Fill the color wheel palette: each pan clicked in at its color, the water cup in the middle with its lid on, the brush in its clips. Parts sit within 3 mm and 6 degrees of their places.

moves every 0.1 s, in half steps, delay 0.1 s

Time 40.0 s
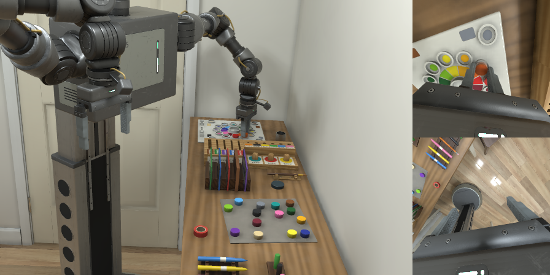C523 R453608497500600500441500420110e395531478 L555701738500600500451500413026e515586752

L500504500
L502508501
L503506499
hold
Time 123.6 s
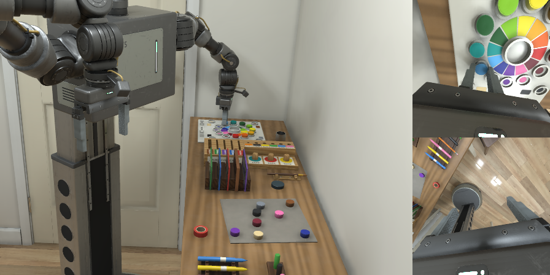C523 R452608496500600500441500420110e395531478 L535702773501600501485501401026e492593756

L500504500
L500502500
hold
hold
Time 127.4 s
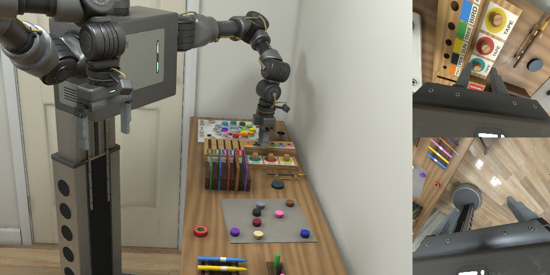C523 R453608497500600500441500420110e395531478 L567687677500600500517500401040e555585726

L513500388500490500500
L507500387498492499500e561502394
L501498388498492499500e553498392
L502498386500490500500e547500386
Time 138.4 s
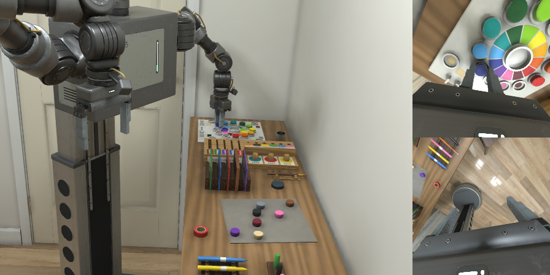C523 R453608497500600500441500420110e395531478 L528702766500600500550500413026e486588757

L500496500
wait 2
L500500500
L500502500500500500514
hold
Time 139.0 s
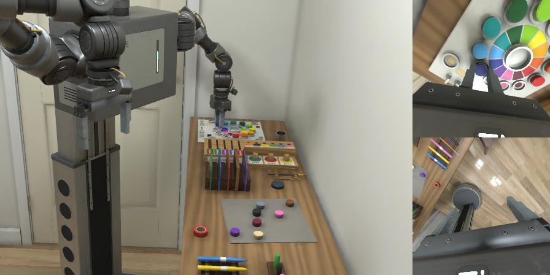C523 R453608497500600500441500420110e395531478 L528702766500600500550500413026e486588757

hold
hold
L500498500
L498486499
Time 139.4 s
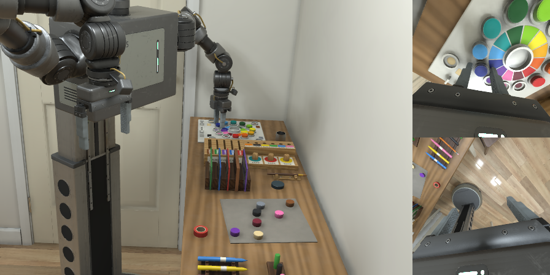C523 R453608497500600500441500420110e395531478 L528703766500600500550500413040e486588757

L499468497e486480500
L501440491e480462502
Re500500500 L503418480e478444501
L506420449e482448498
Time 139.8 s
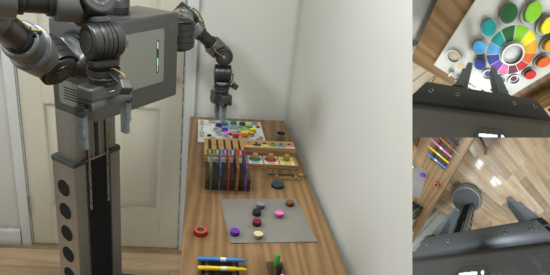C523 R453608497500600500441500420110e395531478 L528693765500600500550500413040e484583757

L510432419
L516450399
L520460392
L533472393
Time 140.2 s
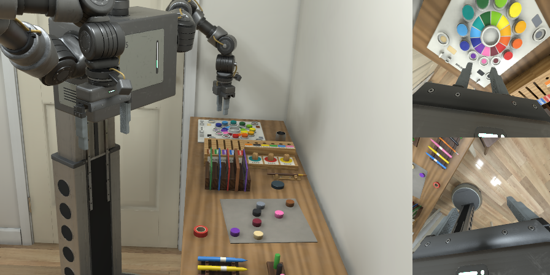C523 R453608497500600500441500420110e395531478 L530680748500600501550500413040e482574757

L546478396e572504498
L561488406e590516495
L571494412e603520489
L575498413e613520481
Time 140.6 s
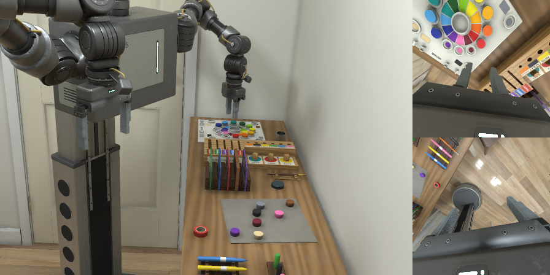C523 R453608497500600500441500420110e394531478 L540676727500600501550500413040e495574757

L575500410e616518473
L566500405e614520465
L555500400e609522457
L546500396
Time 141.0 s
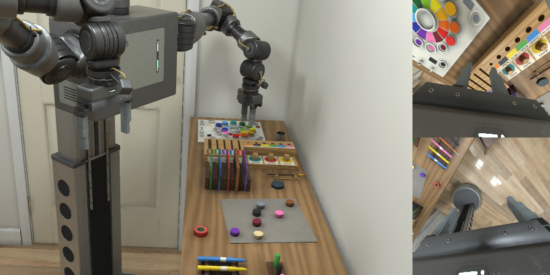C523 R453608497500600500441500420110e395531478 L555676707500600500550500413040e519578751

L541498392
L537500391
L536500388
L534500389
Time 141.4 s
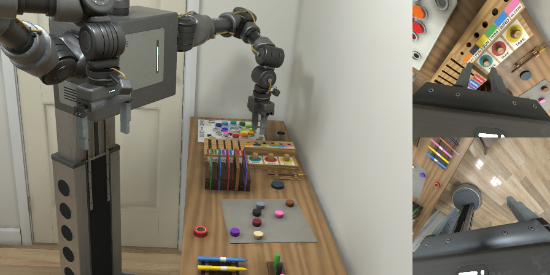C523 R453608497500600500441500420110e395531478 L563676685500600500550500413040e542582738

L529500389500502500500
L519500387
L507498387e575510403
L491498386e570500391
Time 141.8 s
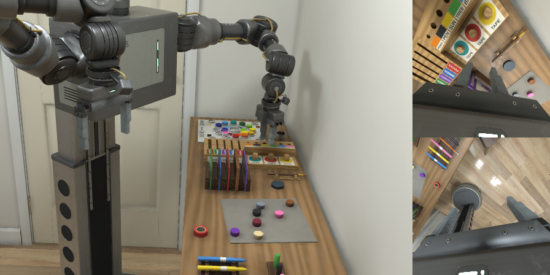C523 R453608497500600500441500420110e395531478 L568676661500600500549500413040e560586720

L477500389e565486385
L469500391e556482379
L464500391e549476372
L462500391e539480369
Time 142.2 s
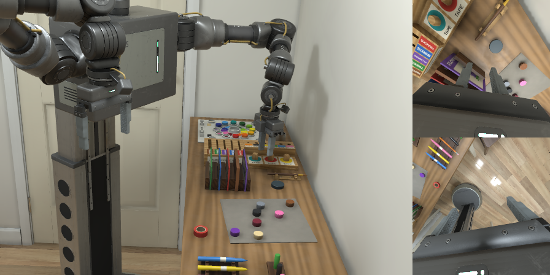C523 R453608497500600500441500420110e395531478 L563676638500600501549500413040e574584695

L460498390e527492369
L455498394e517500374
L448500397e508492373
L440502404e498486367
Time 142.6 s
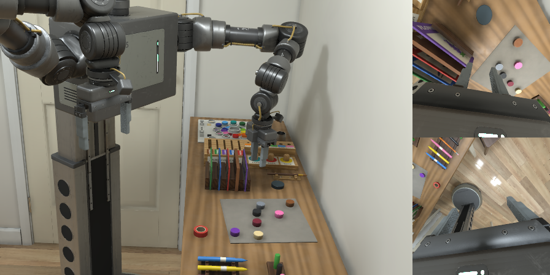C523 R453608497500600500441500420110e395531478 L554676615500600501549501413040e580582667

L432498408e488488368
L431502410e478502376
L434504405e471510383
L452506399e467512395
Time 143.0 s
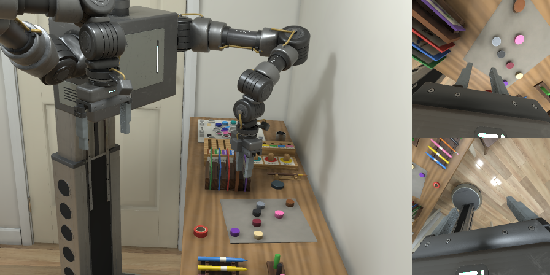C523 R453608497500600500441500420110e395531478 L540676596500600501549500413040e577581639

L471510395e461512403
L487516388e459512411
L498520386
L504534394
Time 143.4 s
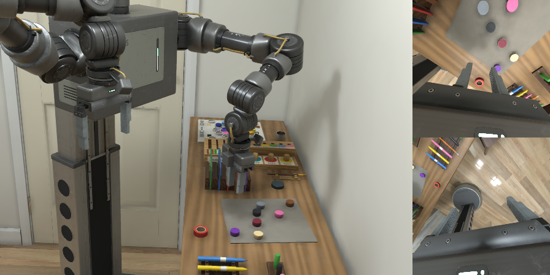C523 R453608497500600500441500420110e395531477 L534680570500600501549501413040e566584614

L505546409
L504562444
L503564476
L504552498
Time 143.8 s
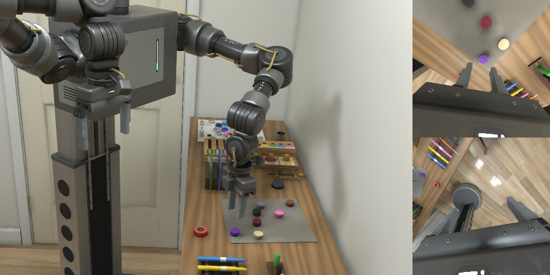C523 R453608496500600500441500420110e395531477 L534689557500600501549501413040e559590605

L503534502
L502518501
L500508500
hold
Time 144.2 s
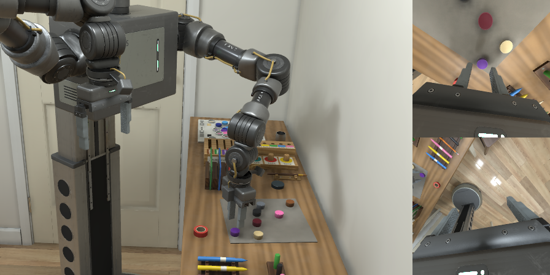C523 R453608497500600500441500420110e395531477 L534696557500600500549500413040e558596604

hold
hold
hold
hold
L501512498
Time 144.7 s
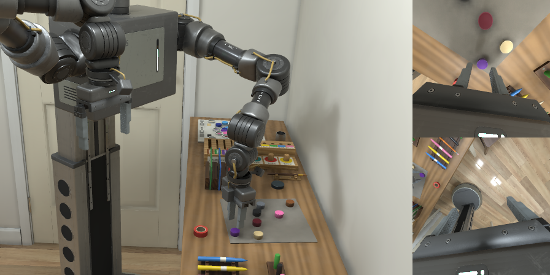C523 R453608497500600500441500420110e395531477 L534696557500600500549500413040e558596604

L504526498
L503532499
L502528501
L502520501
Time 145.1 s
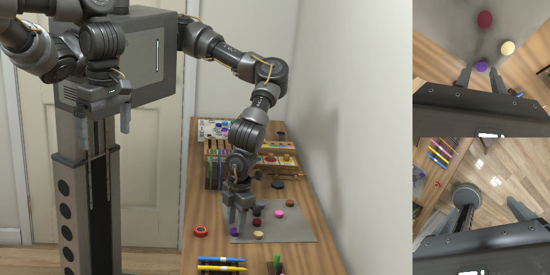C523 R453608497500600500441500420110e395531477 L535700557500600500549500413040e557599604

L500512500
hold
hold
L500500500500500500460
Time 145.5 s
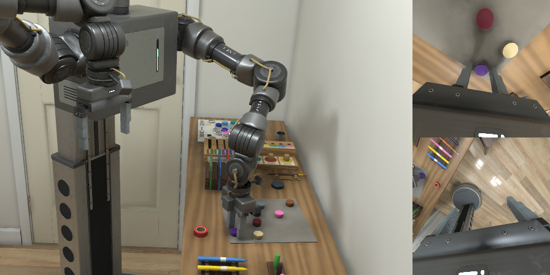C523 R453608497500600500441500420110e395531477 L535703557500600500549500413040e556602604

hold
hold
hold
hold
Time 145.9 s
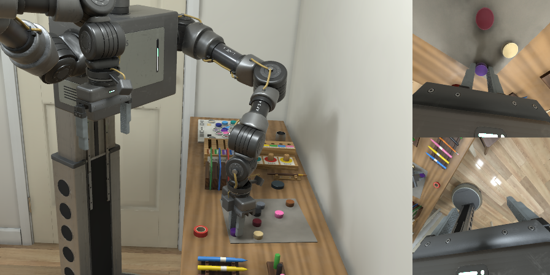C523 R453608497500600500441500420110e395531477 L535704557500600501549500413026e556602603

hold
L500486500
L499468502
L500440507
L499420521
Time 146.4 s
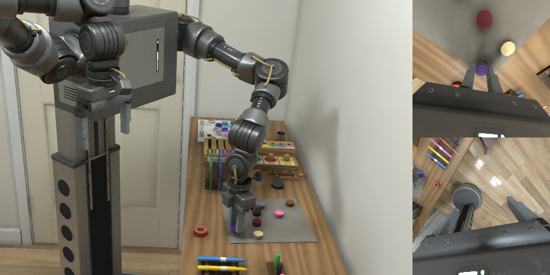C523 R453608497500600500441500420110e395531477 L535699557500600500549500413025e557600604

L498418546
L496428575
L495442596
L497454604e542454569
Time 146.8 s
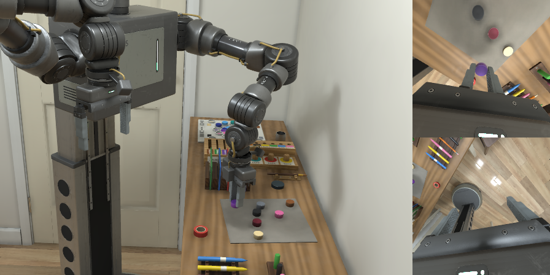C523 R453608497500600500441500420110e395531477 L534683568501600500549500413025e564589611

L505462606e538446571
Re499498502 L516468607e536454582
L534478601e535472595
L552488598502498501500e535482611
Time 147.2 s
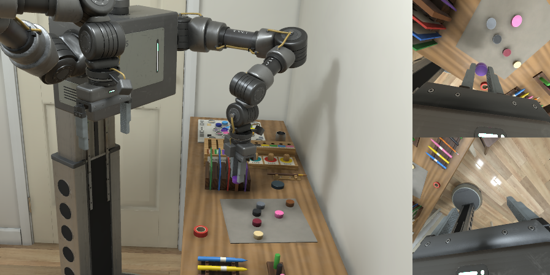C523 R453608497500600500441500420110e395531478 L537675590500600500549500413025e573580627

L564494594
L567498593
L563500596500500500500
L556500599
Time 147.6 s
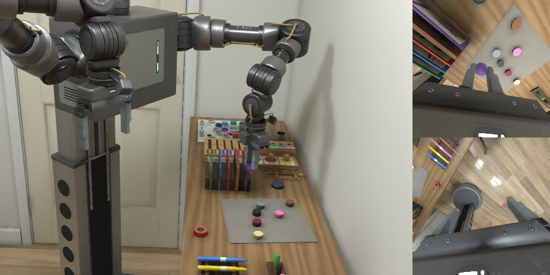C523 R453608497500600500441500420110e395531478 L550674609500600500549500413025e579577651

L550500602
L545500601
L543500602
L542500604
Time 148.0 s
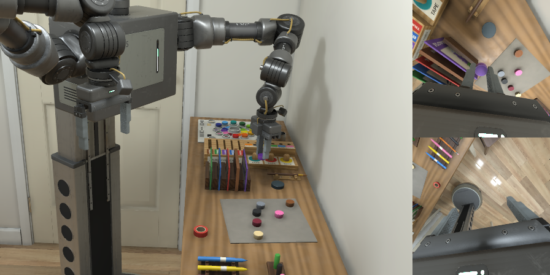C523 R453608497500600500441500420110e394531478 L561674630500600500549500413025e578578678

L534500608500498500500
L524500609
L509500614
L497500611
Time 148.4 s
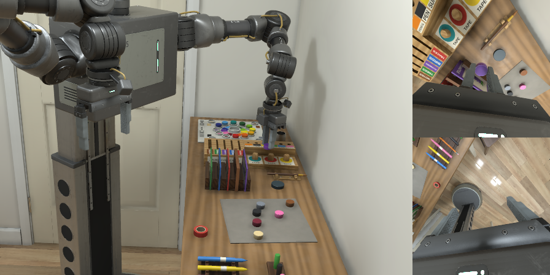C523 R453608497500600500441500420110e395531478 L567674653499600499550500413025e570579705

L485500611
L478500611
L476500607503498499500
L476500607
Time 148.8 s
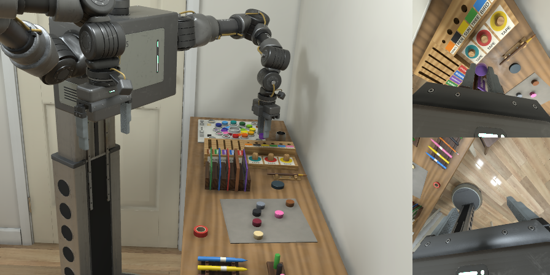C523 R453608497500600500441500420110e395531478 L564674676500600499550500414025e553582728

L473500608
L470500609500500500500e393500570
L462500606e394480561
Re502500501 L456498602e399462548
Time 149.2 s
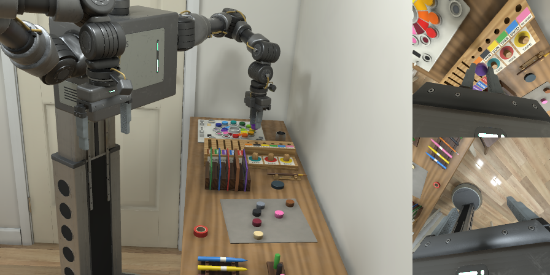C523 R453608497500600500441500420110e395531478 L559674699500600500551500414025e532584745

L445498596
L434498591500498500500
L428500585
L426504586e390484519
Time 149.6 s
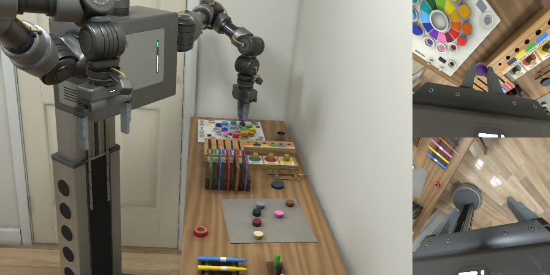C523 R453608497500600500441500420110e395531478 L547674719500600500551500414025e510577754

L429508588e391492512
L436514588e405494505
L445522593e419496501
L453532595e434506499
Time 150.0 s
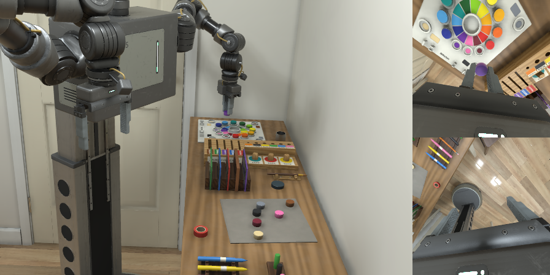C523 R453608497500600500441500420110e394531478 L533676738500600500552500414025e487575757

L462548587e461520499
L471564574503498499500e477536500
L484566544
L494564517500500500500
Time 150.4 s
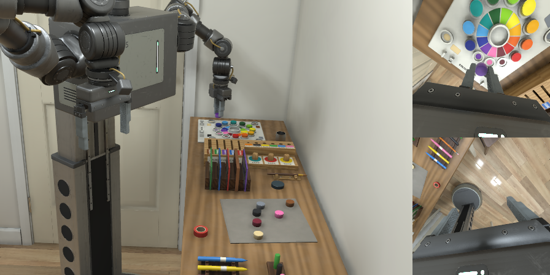C523 R453608497500600500441500420110e394531478 L526687755500600500552500415025e478578757

L499546502
L500530500
L500516500
L500508500
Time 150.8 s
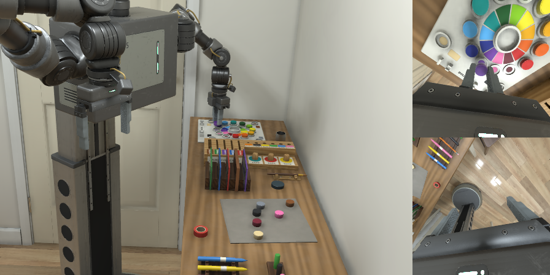C523 R453608497500600500441500420110e394531478 L525696756500600500552500415025e480585757

hold
L501500498
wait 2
L498506499
L499514497
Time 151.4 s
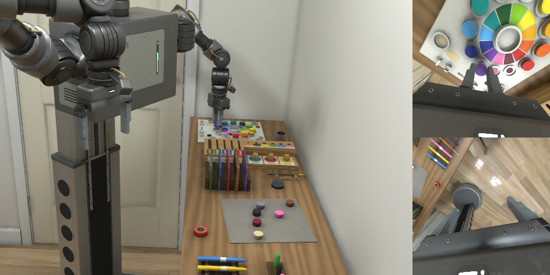C523 R453608497500600500441500420110e394531478 L525697756500600500552500415025e480586757

L501518498
L500520500
L500520500
L500518500e499522497
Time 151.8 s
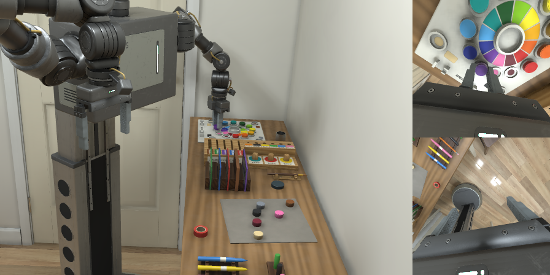C523 R453608497500600500441500420110e394531478 L525700755500600500552500415025e481588757

L500518500e499520497
L500522500
L500524500500500500500
hold
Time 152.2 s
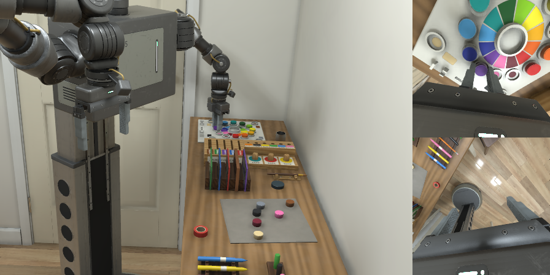C523 R452608496500600500441500420110e395531478 L525702756500600500552500415025e481591757

L498512499
L498504499
L499502497
hold
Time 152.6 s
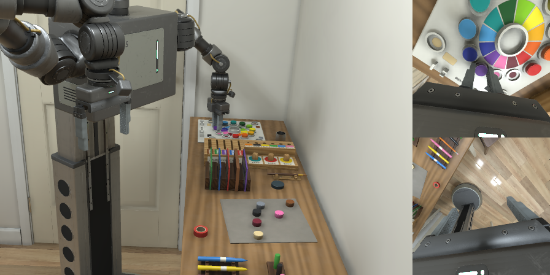C523 R453608497500600500441500420110e395531478 L525702756500600500552500415025e480590757

hold
hold
L501500498
L500496500
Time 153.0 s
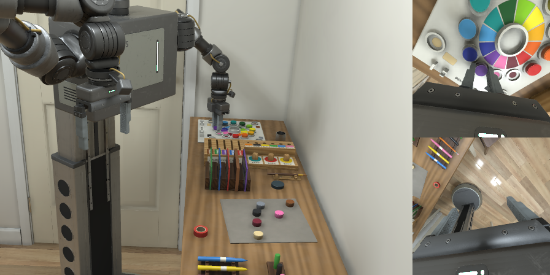C523 R453608497500600500441500420110e395531478 L525702756500600500552500415025e481590757

hold
hold
L500498500
L500502500500500500514
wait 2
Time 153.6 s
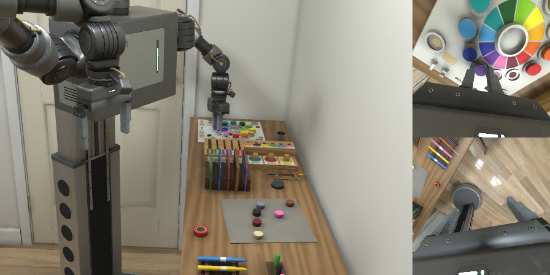C523 R453608497500600500441500420110e395531478 L525702756500600500552500415025e481590757

L500502500
L500498500
L498486499
L499468497
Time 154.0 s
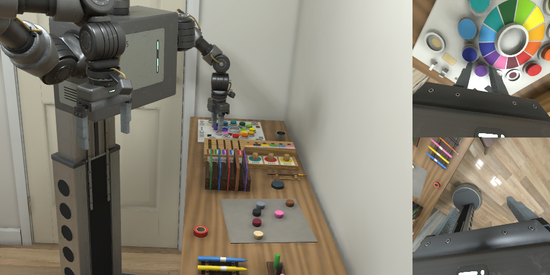C523 R453608497500600500441500420110e395531478 L525702756500600500552500415039e481590757

L504442490
L509424478e492454502
L523436448
L539460418
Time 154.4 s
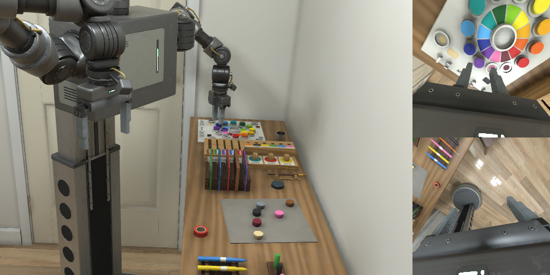C523 R453608497500600500441500420110e395531478 L526692753500600500552500415039e479583757

L553484403
L558496402e577514501
L562502404e590520495
L566500409e602518488
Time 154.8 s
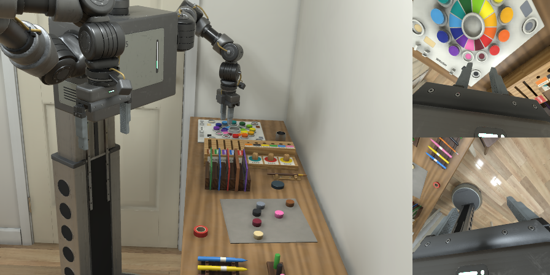C523 R453608497500600500441500420110e394531478 L536686735500600500552500415039e491582757

L572500411e613512481
L574500412e617510471
L570500409e618506462
L564500408e617502452
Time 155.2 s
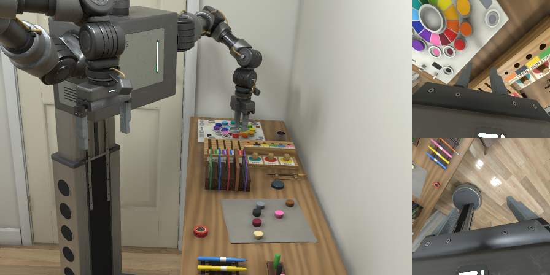C523 R453608497500600500441500420110e395531478 L550686716500600500552500415039e514585753

L556500403e615498444
L549498399e610496437
L542498394
L538500394
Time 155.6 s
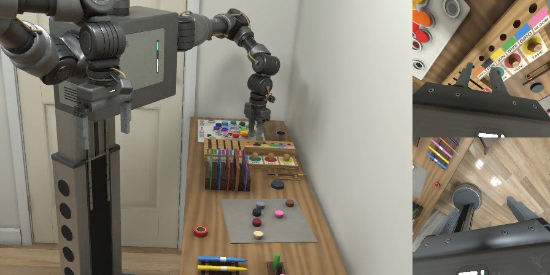C523 R453608497500600500441500420110e395531478 L562686695500600500552500415039e538585741

L531500390
L524500390
L514500386
L504500387
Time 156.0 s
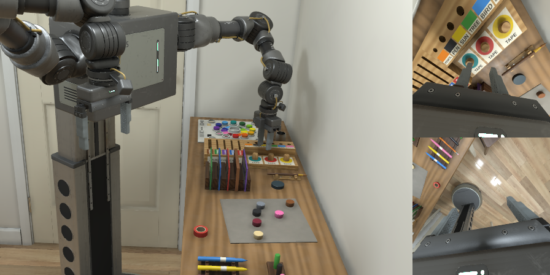C523 R453608497500600500441500420110e395531478 L568687673500600500552500415039e558584723

L497500387
L494498388
L491498386
L490500388
